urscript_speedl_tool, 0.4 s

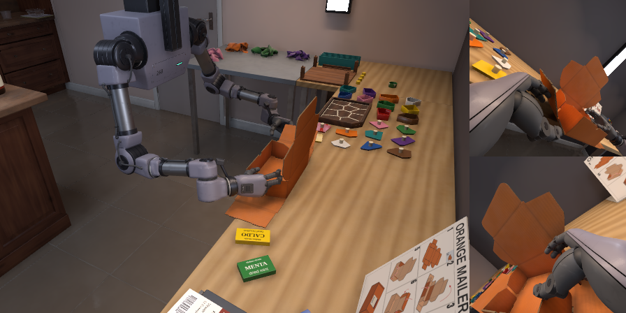R 109 647 979, 53 18 83, 85 -12 -52, 65, tips 15 7 125, 24 86 125, 5 86 125, -11 40 66, -27 38 59. L 196 678 1326, -32 10 -94, -93 14 33, 60, tips 15 -9 124, 24 -85 125, 5 -84 125, -14 -85 122, -35 -81 111. Base. Camera 1551, 0 51 86, 100 0 0

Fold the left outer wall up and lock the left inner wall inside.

speedl(in_tool([0.000, 0.000, 0.000, 0.00, 0.00, 0.00]), a=5) # right
rq_move(81) # right
set_thumb([0.000, 0.000, 0.000]) # right
set_index([0.000, 0.000, 0.000]) # right
set_middle([0.000, 0.000, 0.000]) # right
set_ring([0.000, 0.000, 0.000]) # right
set_little([0.000, 0.000, 0.000]) # right
speedl(in_tool([0.049, -0.025, 0.031, -0.40, -0.38, 0.93]), a=5) # left
rq_move(97) # left
set_thumb([0.000, 0.000, 0.000]) # left
set_index([0.000, 0.000, 0.000]) # left
set_middle([0.000, 0.000, 0.000]) # left
set_ring([0.000, 0.000, 0.000]) # left
set_little([0.000, 0.000, 0.000]) # left
set_base([0.000, 0.000, 0.000])
